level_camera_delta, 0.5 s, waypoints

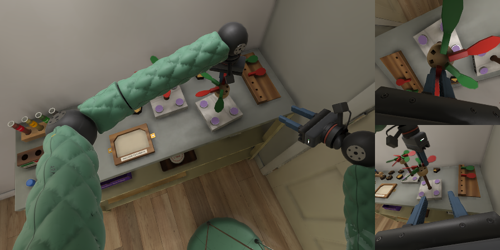R 293 594 296, -53 47 71, 80 0 60, 47. L 104 636 472, 1 100 8, -97 -1 25, 10. Base. Camera 1696, -5 91 41, 100 5 0

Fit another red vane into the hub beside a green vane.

R500500500 L494501502500477500490 B500500500
